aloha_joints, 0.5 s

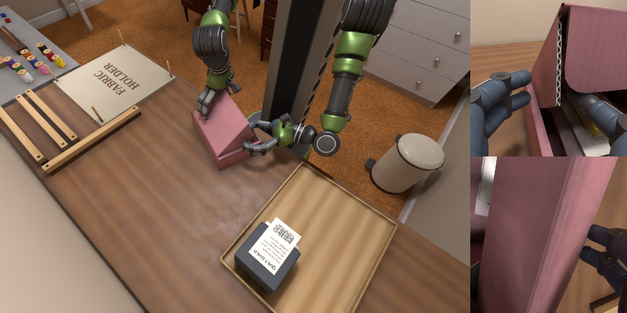R joints -31 5 83 10 -103 32, 448 -9 94, 36 1 -93, 93 -1 36, 62, tips 0 -38 145, 12 44 146, -12 37 147. L joints 25 5 42 77 -98 -40, 476 150 99, 77 -63 -10, -63 -77 1, 34, tips 0 27 146, 12 -25 147, -12 -25 147. Torso joints 829. Base. Camera 837 398 690, -42 -33 -84, -64 77 1
[0.436, 0.087, 0.737, 1.348, -1.709, -0.701, 0.27, 0.000, 0.027, 0.146, 0.012, -0.025, 0.147, -0.012, -0.025, 0.147, -0.534, 0.084, 1.445, 0.182, -1.804, 0.552, 0.49, 0.000, -0.038, 0.145, 0.012, 0.044, 0.146, -0.012, 0.037, 0.147, 0.829, 0.000, 0.000, 0.000]

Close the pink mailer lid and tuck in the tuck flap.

[0.432, 0.095, 0.726, 1.348, -1.707, -0.704, 0.17, 0.000, 0.020, 0.146, 0.012, -0.017, 0.147, -0.012, -0.019, 0.147, -0.532, 0.094, 1.423, 0.186, -1.809, 0.544, 0.38, 0.000, -0.041, 0.145, 0.012, 0.038, 0.146, -0.012, 0.033, 0.146, 0.829, 0.000, 0.000, 0.000]
